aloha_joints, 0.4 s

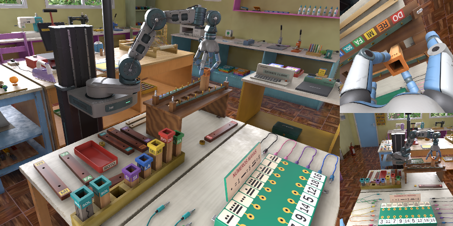R joints -37 -15 21 73 1 86 34, 446 430 306, 0 0 -100, 95 31 0, 44, tips 0 -32 157, 97 0 156, 0 31 157, -97 0 156. Torso joints 569. Base. Camera 1121 -672 642, -58 69 -44, 75 66 5
[-0.652, -0.263, 0.368, 1.275, 0.011, 1.500, 0.592, 0.28, 0.000, -0.032, 0.157, 0.097, 0.000, 0.156, 0.000, 0.031, 0.157, -0.097, 0.000, 0.156, 0.569, 0.000, 0.000, 0.000]

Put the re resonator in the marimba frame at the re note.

[-0.628, -0.297, 0.390, 1.495, 0.005, 1.257, 0.608, 0.18, 0.000, -0.023, 0.153, 0.097, 0.000, 0.156, 0.000, 0.017, 0.151, -0.097, 0.000, 0.156, 0.569, 0.000, 0.000, 0.000]
